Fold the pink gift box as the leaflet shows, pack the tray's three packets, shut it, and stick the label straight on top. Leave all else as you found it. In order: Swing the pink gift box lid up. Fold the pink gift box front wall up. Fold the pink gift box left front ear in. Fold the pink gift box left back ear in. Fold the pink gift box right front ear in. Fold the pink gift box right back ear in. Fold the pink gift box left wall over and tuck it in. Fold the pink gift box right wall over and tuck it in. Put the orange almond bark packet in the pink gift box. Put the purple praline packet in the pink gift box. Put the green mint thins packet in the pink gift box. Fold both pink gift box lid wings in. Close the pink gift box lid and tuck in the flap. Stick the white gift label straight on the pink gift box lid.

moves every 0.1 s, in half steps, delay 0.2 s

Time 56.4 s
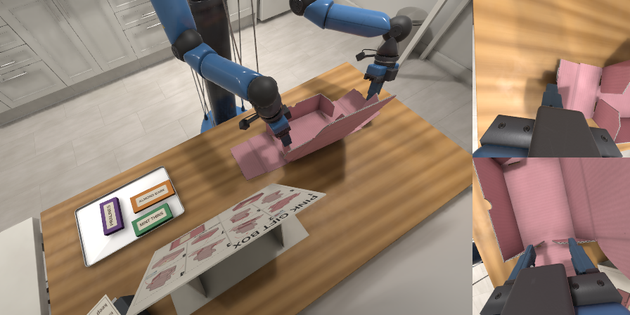C561 R529654356533594509537496407066e456604409 L615660396496592461410480461000e553604465

L455454475504498492536
L455460475507498486540
L453468474507498484540
L449476473507496481539
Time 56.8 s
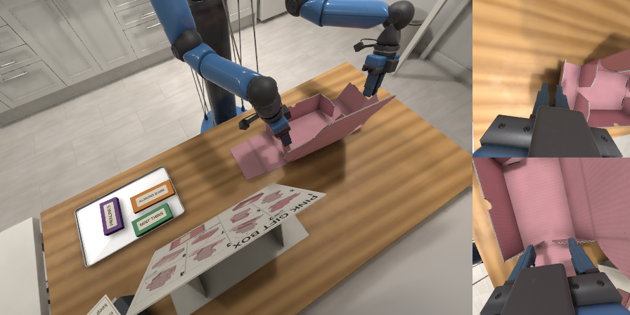C561 R529654356533594509537496407066e456604409 L607648391498592461410481461021e549605466

L446484472505496481500
R494518499501500504483 L446490472500496484512
R490524498497500503500 L446506472497498490500
R487528497494500499500 L449520473493500495500
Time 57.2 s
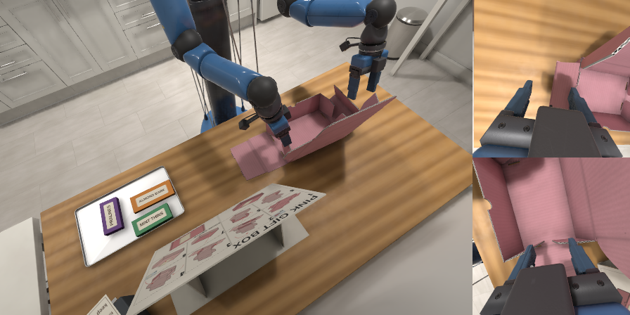C561 R529654356533594509537496407066e456604409 L596642386512593466409497458074e542606468

L453530474493502498500
R490528501 L459538479493502498500
L472544485492500496500
R493520501 L484544490492500496500
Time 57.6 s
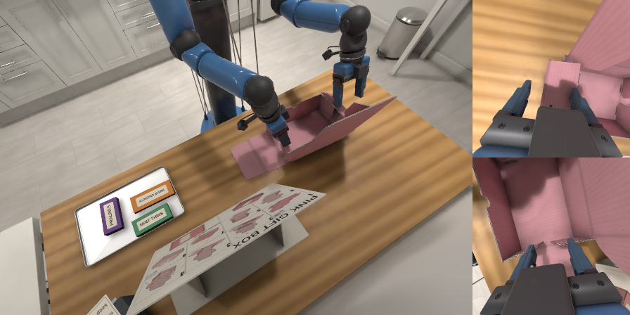C561 R529655355535594505536491407055e454604410 L585645381518591462410500457076e537607472

L492528494
L502516499
hold
hold
